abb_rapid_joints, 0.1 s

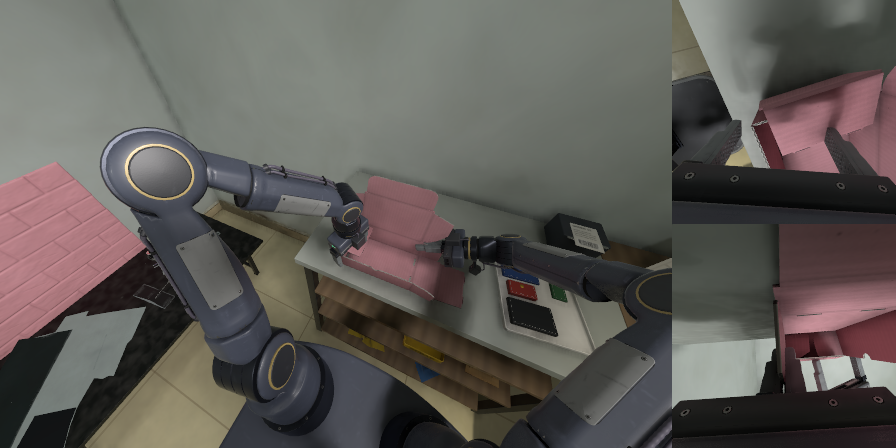R joints 9 50 10 86 45 59 56, 532 -22 50, -3 91 -42, -100 -3 -1, 2. L joints 10 16 26 118 -36 47 109, 411 159 71, 19 -7 -98, 92 -33 20, 97. Torso joints 387. Base. Camera 43 34 619, 60 29 -75, 43 -90 0
T_ROB_R: MoveAbsJ [9.4,50.2,9.7,85.6,45.3,58.7,56.2], vmax, fine, tool0;
T_ROB_R: g_MoveTo 2.5;
T_ROB_L: MoveAbsJ [9.9,16.4,26.4,117.8,-36.2,46.8,108.9], vmax, fine, tool0;
T_ROB_L: g_MoveTo 97.0;
Set_torso [386.8];
Set_base [0.0,0.0,0.0];

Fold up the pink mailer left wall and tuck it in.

T_ROB_R: MoveAbsJ [9.6,50.1,9.6,85.4,45.0,59.2,55.9], vmax, fine, tool0;
T_ROB_R: g_MoveTo 0.0;
T_ROB_L: MoveAbsJ [10.6,16.2,26.8,117.8,-36.2,45.6,106.4], vmax, fine, tool0;
T_ROB_L: g_MoveTo 90.1;
